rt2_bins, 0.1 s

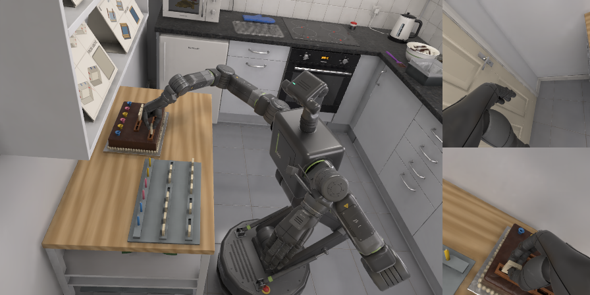R 591 -314 129, 8 19 -98, 97 -26 3, 3, tips 15 38 124, 24 55 126, 6 56 125, -10 42 57, -22 41 52. L 343 432 259, 0 -1 -100, -91 -42 0, 96, tips 15 12 123, 21 -106 124, 4 -106 125, -13 -107 122, -28 -104 102. Base. Camera 726 831 999, -30 -71 -64, -95 28 12

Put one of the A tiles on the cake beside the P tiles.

0 135 112 132 128 127 128 255 128 128 128 128 128 128 128 128 128 128 128 128 128 128 128 128 128 128 128 128 128 0 128 128 128 128 128 128 128 128 128 128 128 128 128 128 128 128 128 128
